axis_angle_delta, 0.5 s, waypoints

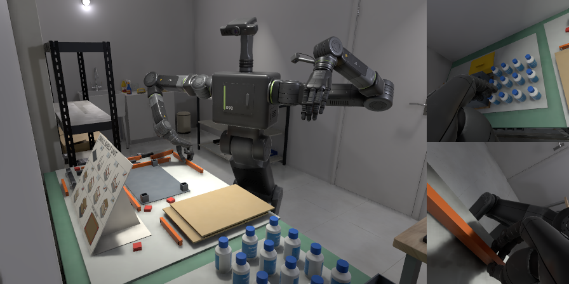R 66 -300 34, 13 29 -95, -91 41 0, 6, tips 15 37 125, 24 57 125, 6 57 125, -9 41 57, -20 38 54. L 297 370 407, 0 0 -100, -100 0 0, 96, tips 15 12 123, 21 -106 124, 4 -106 125, -13 -107 122, -28 -104 102. Base. Camera 1245 567 598, -82 -49 -30, -51 86 0

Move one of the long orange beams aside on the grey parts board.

right position: 0.0 0.0 -0.6; rotation: -0.57 -0.16 -0.81 0.8; gripper: 1.0; thumb: 0.0 -0.2 0.0; index: 0.0 0.3 0.0; middle: 0.0 0.3 0.0; ring: 0.0 0.0 0.0; little: 0.0 0.1 0.0
left position: 0.0 0.0 0.0
base: 0.0 -0.1 0.0
